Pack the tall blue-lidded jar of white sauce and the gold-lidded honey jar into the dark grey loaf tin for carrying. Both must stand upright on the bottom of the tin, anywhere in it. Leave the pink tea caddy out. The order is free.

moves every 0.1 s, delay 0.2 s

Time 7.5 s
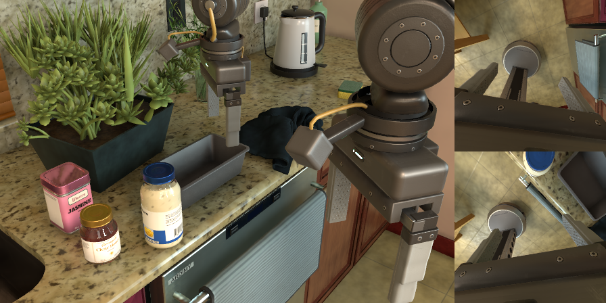C529 R495589437500600500470500595110e536491476 L533575342500600500470500595110e558483288

hold
R500502500 L500502500
R500508500e500509500 L500508500e500509500
R500517500e501517500 L500517500e500518500
R500525500e500524500 L500525500e500524500
R500528500e498525500 L500528500e498525500
R500527500e498525500 L500527499e498525500
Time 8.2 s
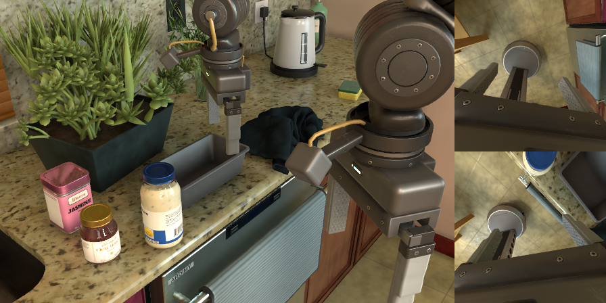C529 R495597437500600500470500595110e536497476 L533583342500600500470500595110e557489288

R500523500e500523500 L500523500e499523500
R501521499e500522500 L500521500e500522500
R501520499e500522500 L501520500e501521500
R500519500e501521500 L501519500e502520499
R500514500e503517500 L500514500e503517499
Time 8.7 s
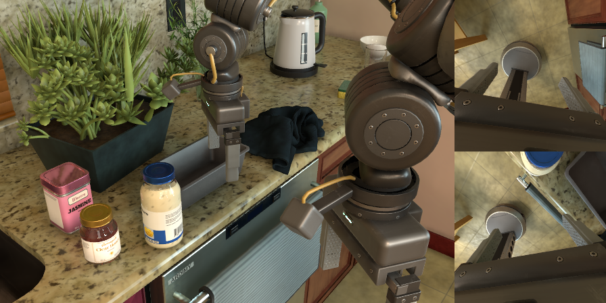C529 R495608437500600500470500595110e535509476 L533594342500600500470500595110e557501288

hold
hold
hold
L501501499
hold
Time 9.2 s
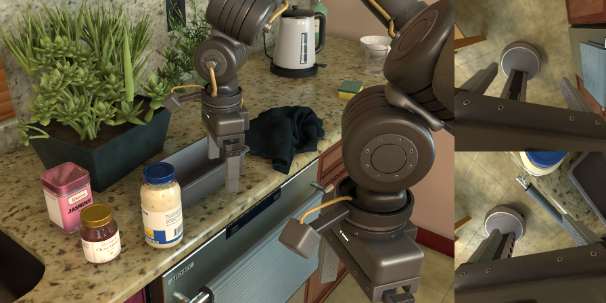C529 R495611437500600500470500595110e536513476 L533598342500600500470500595110e558505288

hold
R494498501500500502500
R486495503499500504500
R474491506498500508500
R464488508497500511500
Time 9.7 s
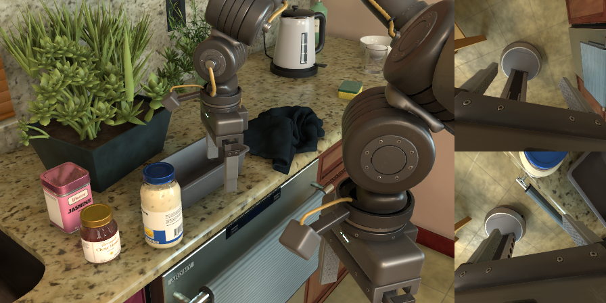C529 R491610438497600499470500595110e536513476 L533598342500600500470500595110e558505288

R460488508496500513500
R462490508496500512500
R469494506497500510500
R476499504498500507500
R486502501499500504500
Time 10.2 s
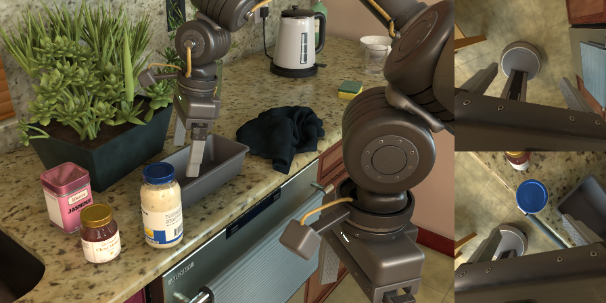C529 R473605441478597493470500595110e537516479 L533598342500600500470500595110e558505288

hold
R499500500
hold
hold
hold
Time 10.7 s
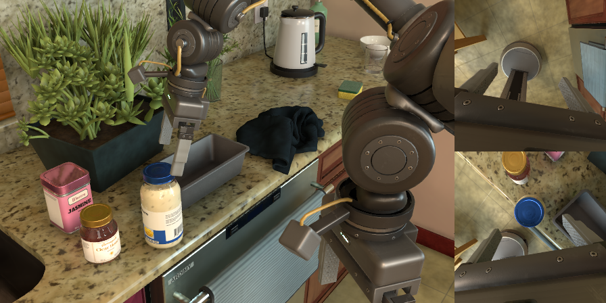C529 R471606442476597492470500595110e536517480 L533598342500600500470500595110e558505288

R500501499500500500485
R498507499
R496515499
R493526499
R491534498
R491536497
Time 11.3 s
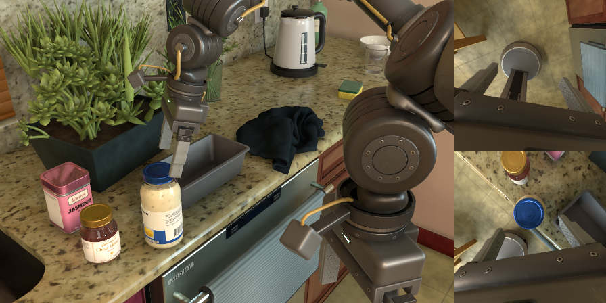C529 R470610441476597492470500595095e533520479 L533598342500600500470500595110e558505288

R491533497
R494525498
R496517498500500501500
R498508499
hold
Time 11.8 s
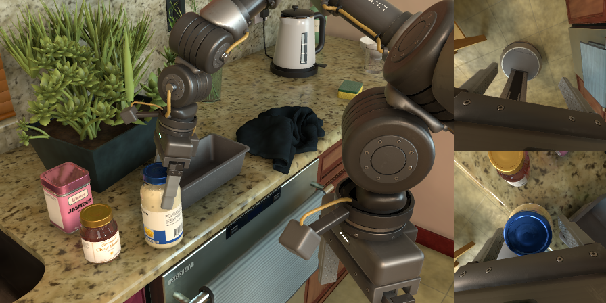C529 R465626440476597492470500595095e526527476 L532598342500600500470500595110e558505288

hold
R500500500500500500460
R500500500500500500460
R500501500500500500460
R500500500500500500460
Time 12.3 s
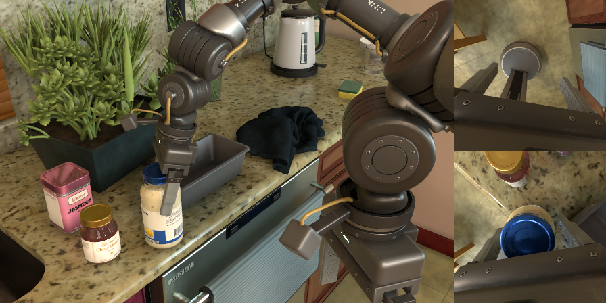C529 R465627440475597492470500595074e526527476 L533598342500600500470500595110e558505288

R500500500500500500490
R500500500500500500490
R500500500500500500490
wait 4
R500495500
R500489500
R500477500
R501468500
R503459502
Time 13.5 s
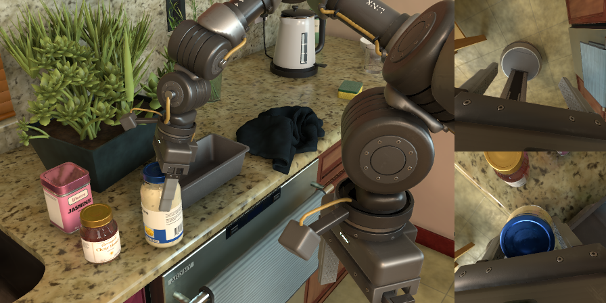C529 R465626440476597492470500595074e527526476 L532598342500600500470500595110e558505288

R503458506
R502466509
R502477510
R501488506
hold
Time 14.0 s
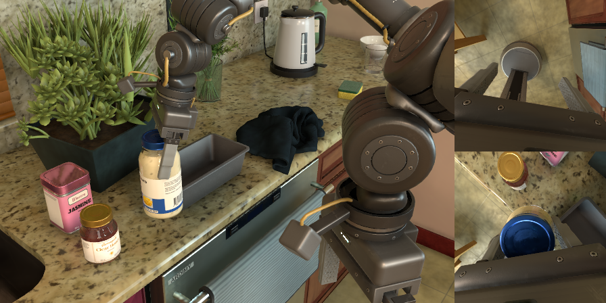C529 R466609443476597492470500595074e534519478 L533598342500600500470500595110e558505288

hold
hold
hold
hold
hold
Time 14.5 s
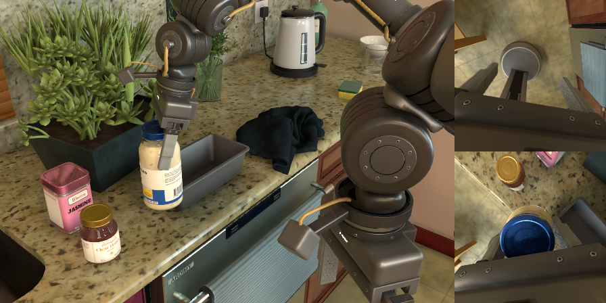C529 R465607444476597492470500595074e534518478 L532598342500600500470500595110e558505288

R502497499
hold
hold
hold
R502494508
R504492519
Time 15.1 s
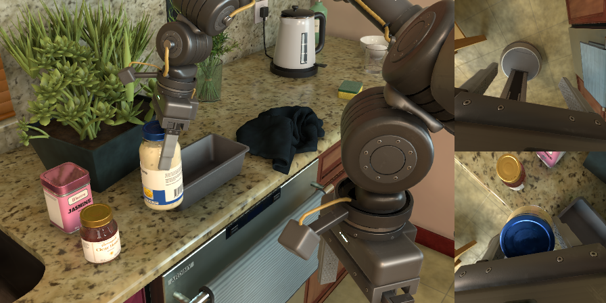C529 R466607444476597492470500595074e534518478 L532598342500600500470500595110e558505288

R506491533
R508491543
R508491551
R508492552
R507498545
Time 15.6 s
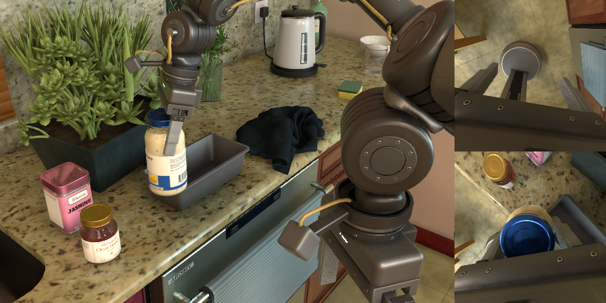C529 R467605459476597492470501595074e542521487 L532598342500600500470500595110e558505288

R506506536
R504519522
R502530510
R502536502
R501535500
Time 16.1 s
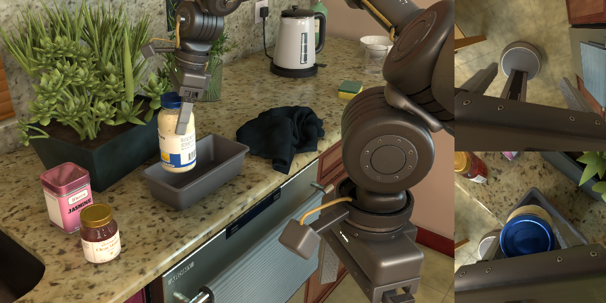C529 R469610478475597492470500595074e546528494 L532598342500600500470500595110e558505288

R501527499
R501518499
R502509498
R502504499
hold
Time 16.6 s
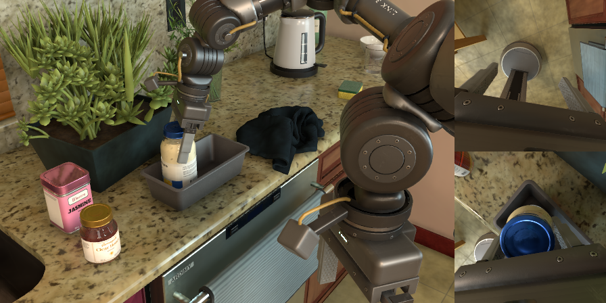C529 R469626478475597492470500595074e544536496 L532598342500600500470500595110e558505288

hold
hold
R500501499500500500515
hold
hold
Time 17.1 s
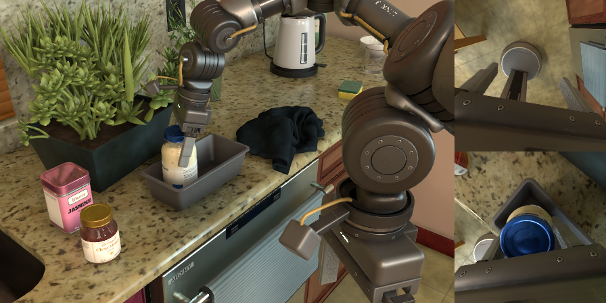C529 R470626478475597492470500595074e544536496 L533598342500600500470500595110e558505288

hold
R500499500
R501491501
R502480501
R503467500500501500500
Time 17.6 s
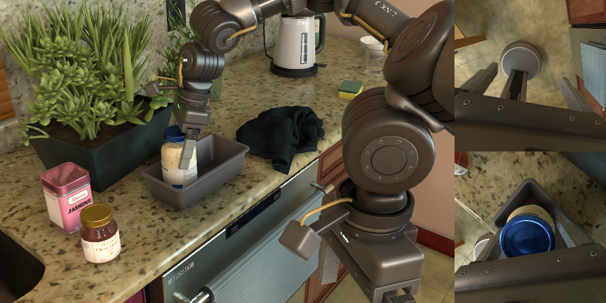C529 R470624478475597492470500595089e544535496 L532598342500600500470500595110e558505288

R503459498501501500521
R500460493500503500500
R494466485500504500500
R485479472500506500500
R478490461500507499500
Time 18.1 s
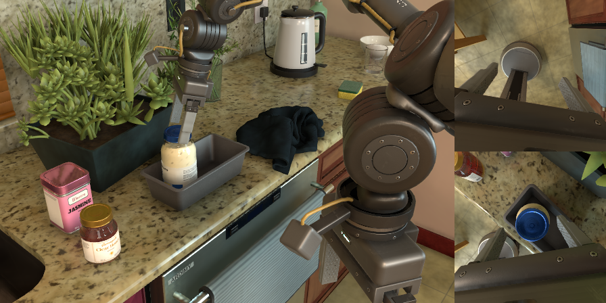C529 R469606474474596493475500597110e547526493 L533598342500600500470500595110e558505288

R474500454500508499500
R472506451500508500500
R473511451500509501500
R473514453500509501500
R473517454499509501500
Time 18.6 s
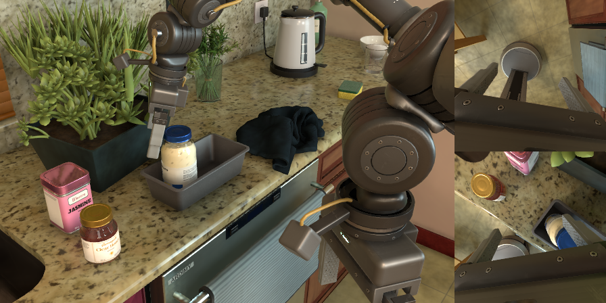C529 R456608450475597498490499599110e531520476 L532598342500600500470500595110e558505288

R474520456499508500500
R476522460500507500500
R479522466500506501500
R484519477500505501500e481519482
R490515486
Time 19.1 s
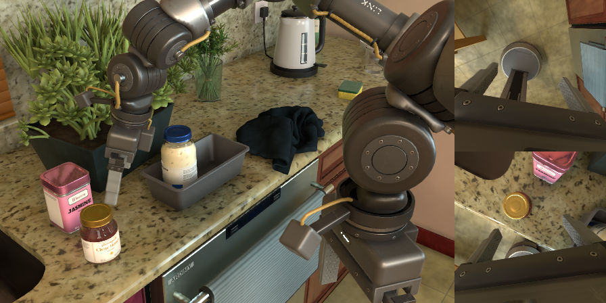C529 R444619430474597501503500600110e514525457 L532598342500600500470500595110e558505288

R495509495499502500500
hold
hold
hold
R498506500501500500480
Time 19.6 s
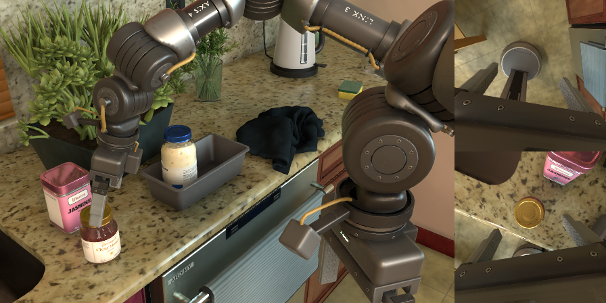C529 R442622427474597501505500600110e511529454 L533598342500600500470500595110e558505288

R496514500
R493524501
R492531501
R491532501
R492529500
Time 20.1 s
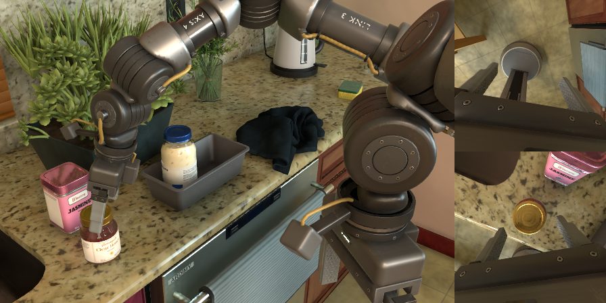C529 R440631428475597502505499600090e507535451 L533598342500600500470500595110e558505288

R494522500
R497515500e497508497
R498507500e498503497
Re500500499
hold
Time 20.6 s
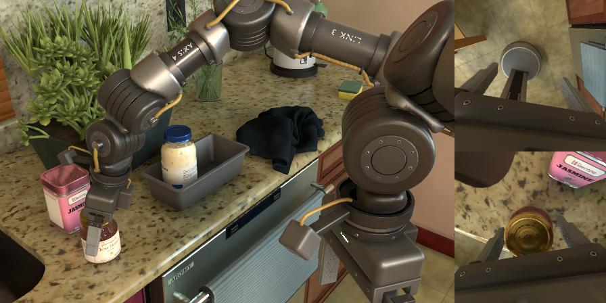C529 R437641428475597502505499600090e504542449 L532598342500600500470500595110e558505288

R501500499500499500460
R500500500500499500460
R500501500500500500460
R500500500500501500460
R500500499500500500460
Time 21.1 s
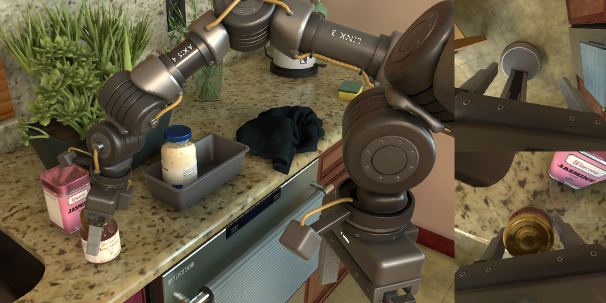C529 R437642428474597502505500600068e504542449 L533598342500600500470500595110e558505288

R500500500500500500490
R500500500500500500490
R500500500500500500490
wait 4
R500493500
R502485500
R510475501
R522468504
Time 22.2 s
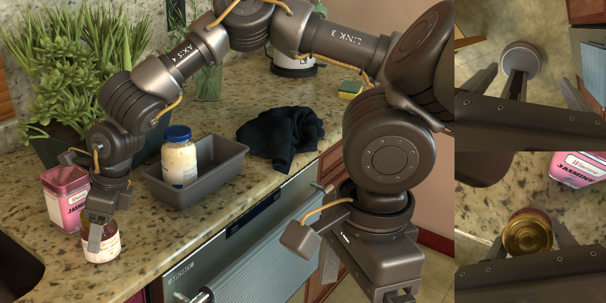C529 R437640428475597502505500600068e505540449 L532598342500600500470500595110e558505288

R537467509
R548472513e530473537
R555479518e534478542
R555483521e536485543
R552485523e537491543
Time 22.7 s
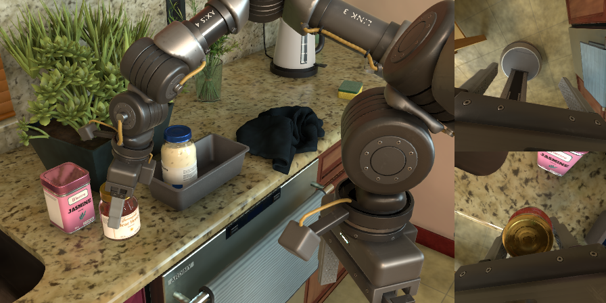C529 R455626433474597502505499600068e517528464 L533598342500600500470500595110e558505288

R547487524e537496540
R537490520e530500531
R526494515500500500500e523502523
R513496508e512501512
R505498503e505500504
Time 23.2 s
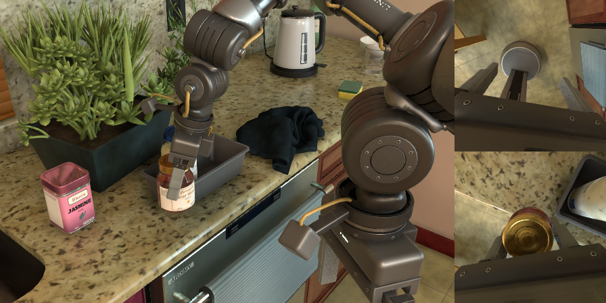C529 R475621444474597501505500600068e532527483 L533598342500600500470500595110e558505288

Re501499500
hold
hold
hold
hold
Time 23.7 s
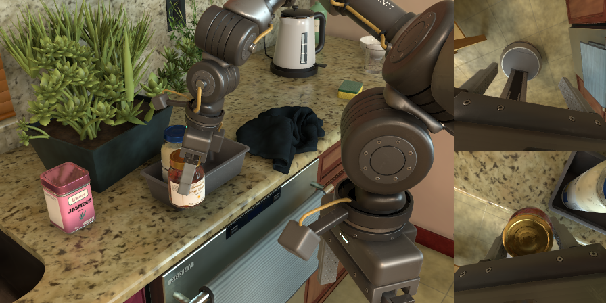C529 R477621445474597501505500600068e534527484 L532598342500600500470500595110e558505288

R500498501
hold
R501497500
hold
hold
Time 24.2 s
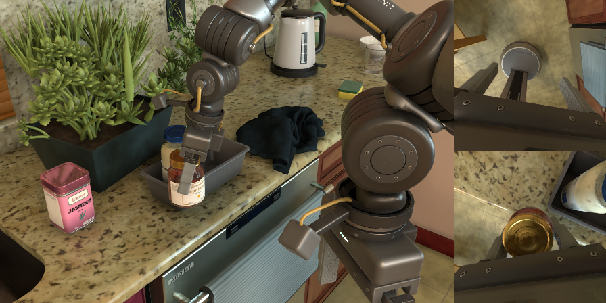C529 R477621446474597501505500600068e534527484 L532598342500600500470500595110e558505288

hold
R505496507
R510493516
R518491528
R525491536
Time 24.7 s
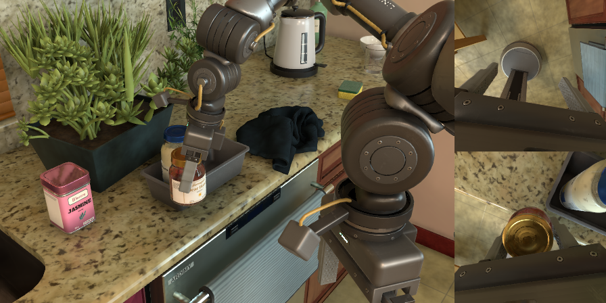C529 R478620449474597501505500600068e537528487 L532598342500600500470500595110e558505288

R528493539
R527494539
R522495538e535536528
R516495538e532521519
R511496539e529496509
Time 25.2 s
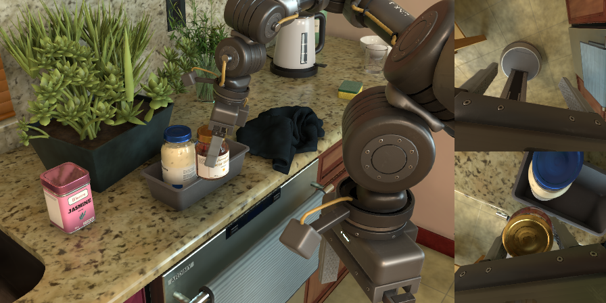C529 R490617468474597501505500600068e555542504 L533598342500600500470500595110e558505288

R505496546e526476501
R496497551e517476498
R489502551e505490498
R485509543e496504500
R488520530e493513502
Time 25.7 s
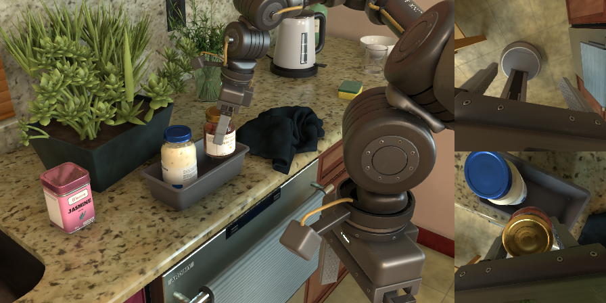C529 R490617491474597501504500600068e565537506 L533598342500600500470500595110e558505288

R493530516e492519503
R498536504e494521504
R500535499e493521503
R500529498e494517502
R501522498e496512501
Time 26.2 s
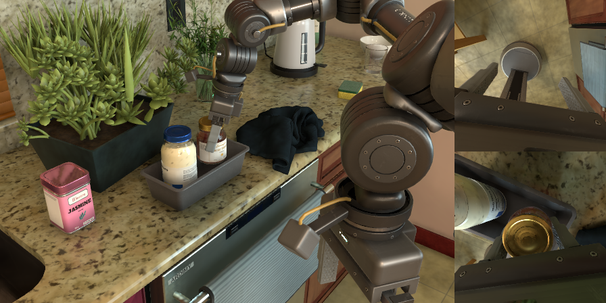C529 R486635500474597501505500600068e562547508 L532598342500600500470500595110e558505288

R501513499e496508500
R501507499e498504500
R501501499
hold
hold
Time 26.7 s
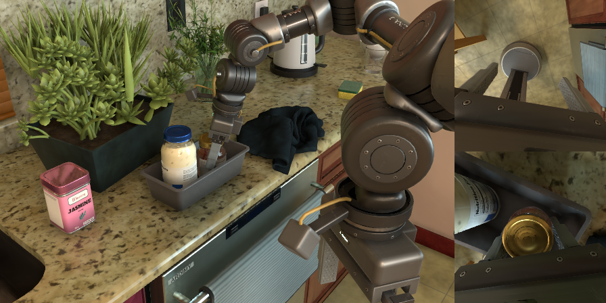C529 R486640500474597501505500600068e561551508 L533598342500600500470500595110e558505288

hold
R499501500500500500515
hold
hold
hold
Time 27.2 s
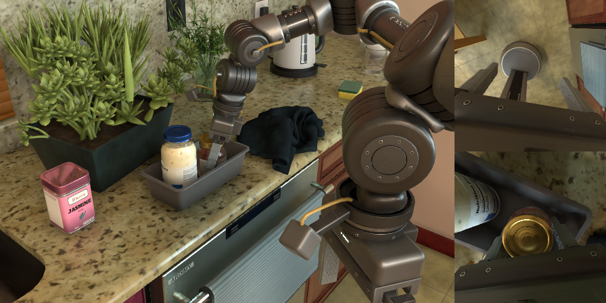C529 R486641500474597502505500600081e560551508 L533598342500600500470500595110e558505288

R501498500
R501491499
R502482499
R503471499
R505463499500500500527
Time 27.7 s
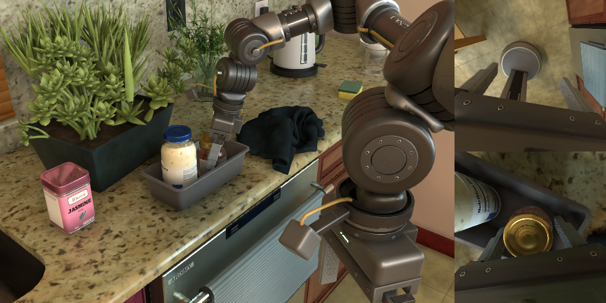C529 R487636500474597502505500600083e561549508 L532598342500600500470500595110e558505288

R508456499
R513457499
R518463499
R520472499
R518482499
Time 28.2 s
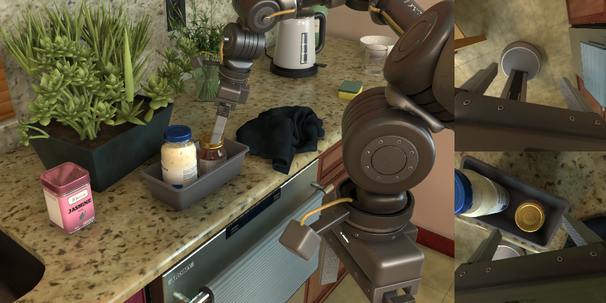C529 R492617499474597502505500600110e569535506 L533598342500600500470500595110e558505288

R514489499
R507495499
hold
hold
R500500500
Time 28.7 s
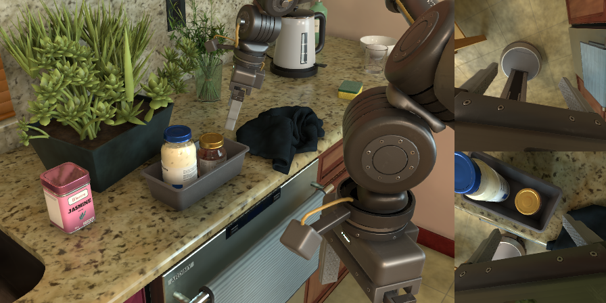C529 R498612499474597502505500600110e575530506 L533598342500600500470500595110e558505288

hold
hold
hold
hold
hold
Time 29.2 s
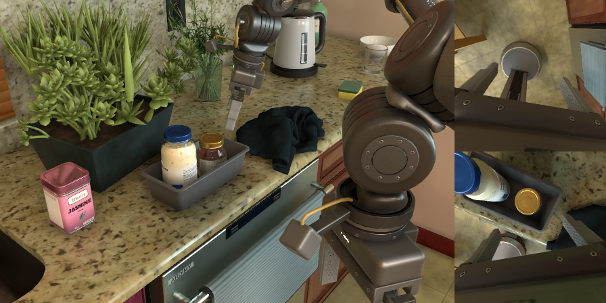C529 R498612499474597502505500600110e575530506 L533598342500600500470500595110e558505288

hold
hold
hold
hold
hold
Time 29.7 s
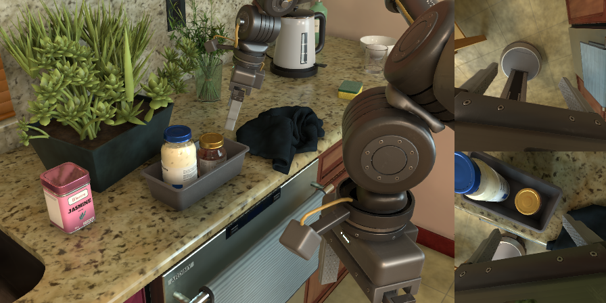C529 R498612499474597502505500600110e575530506 L533598342500600500470500595110e558505288

done
